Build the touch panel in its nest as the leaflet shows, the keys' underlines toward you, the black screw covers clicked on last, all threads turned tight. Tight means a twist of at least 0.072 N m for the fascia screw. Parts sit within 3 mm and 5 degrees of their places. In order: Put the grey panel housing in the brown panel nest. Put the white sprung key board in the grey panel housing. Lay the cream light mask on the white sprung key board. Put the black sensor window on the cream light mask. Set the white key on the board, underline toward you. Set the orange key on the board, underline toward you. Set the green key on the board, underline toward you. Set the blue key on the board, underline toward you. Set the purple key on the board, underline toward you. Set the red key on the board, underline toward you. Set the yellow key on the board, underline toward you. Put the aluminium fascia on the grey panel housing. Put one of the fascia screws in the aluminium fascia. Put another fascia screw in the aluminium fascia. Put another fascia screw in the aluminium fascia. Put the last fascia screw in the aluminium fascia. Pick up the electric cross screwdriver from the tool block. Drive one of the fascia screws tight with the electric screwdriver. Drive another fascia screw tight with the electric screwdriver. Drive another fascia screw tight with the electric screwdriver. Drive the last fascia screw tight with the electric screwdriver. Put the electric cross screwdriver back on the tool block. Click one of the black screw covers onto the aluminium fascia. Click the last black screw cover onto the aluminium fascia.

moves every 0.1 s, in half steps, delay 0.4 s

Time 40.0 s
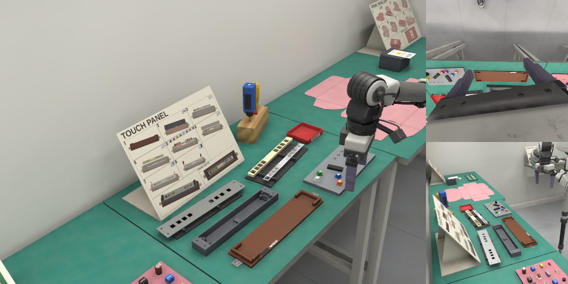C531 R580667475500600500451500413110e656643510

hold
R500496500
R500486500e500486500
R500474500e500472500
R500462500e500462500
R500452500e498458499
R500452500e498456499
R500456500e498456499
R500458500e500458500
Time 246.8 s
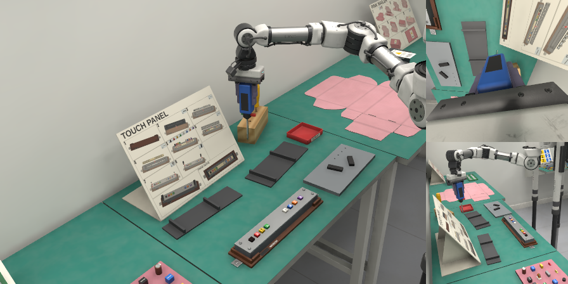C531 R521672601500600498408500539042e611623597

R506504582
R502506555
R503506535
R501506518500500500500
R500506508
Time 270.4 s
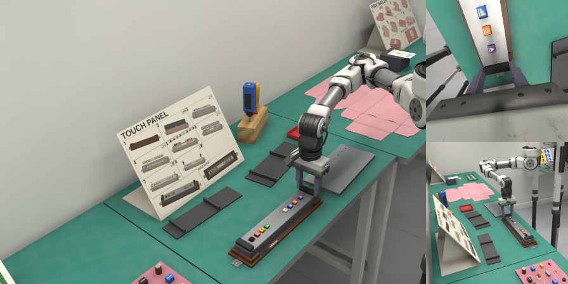C531 R563720531500600500428500569051e618650601

hold
R500506500
R500512500
R500506500
R500504500
R500502500
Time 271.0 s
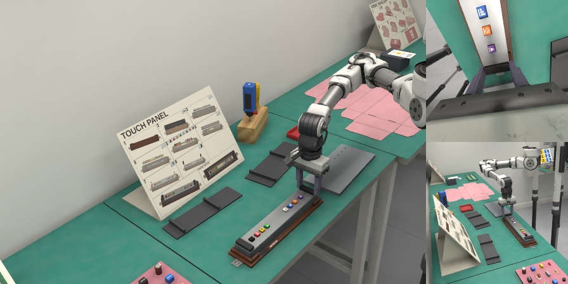C531 R563721531500600500427500569051e618650601

hold
hold
R500502500500500500510
hold
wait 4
R500488500
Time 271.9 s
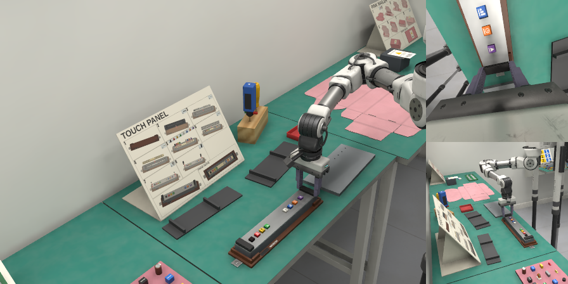C531 R563721531500600500427500569057e619650601

R500468500
R497444503e507480504
R493424507e507470504
R487416512
R482418516500500500500
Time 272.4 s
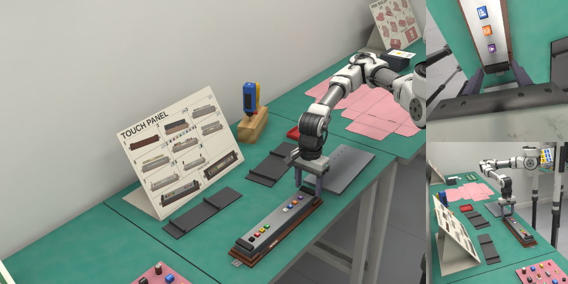C531 R563718531500600500428500569061e619649602

R482432516
R487454512
R491476508
R496490504
hold
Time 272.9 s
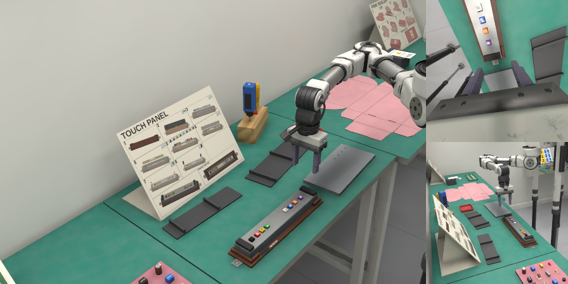C531 R559697535499600500428500569061e620639602

hold
hold
hold
hold
hold
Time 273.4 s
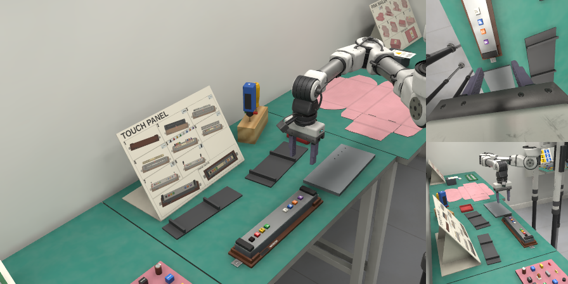C531 R558693536499600500428500569061e620637602

hold
hold
hold
hold
hold
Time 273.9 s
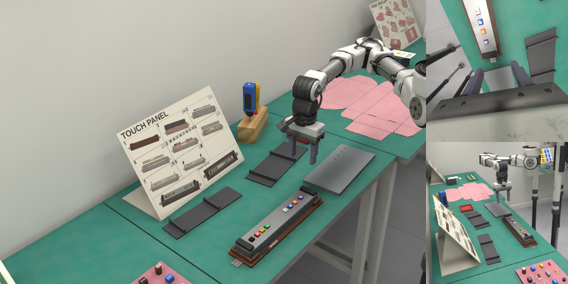C531 R558694536499600500428500569061e620637602

done
